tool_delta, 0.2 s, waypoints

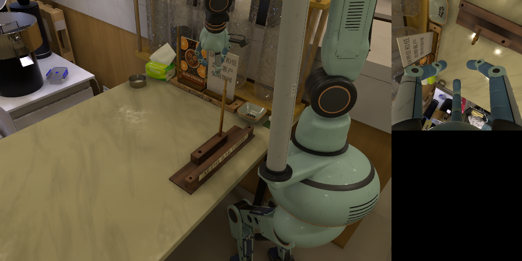R 75 429 885, 6 94 33, -74 26 -61, 45, tips 0 -30 146, 27 15 147, -26 15 147. Base. Camera 749, 2 63 78, 100 -3 0

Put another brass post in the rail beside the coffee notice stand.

R504499498500499500501t500500500i500500500m500500500 B468486500
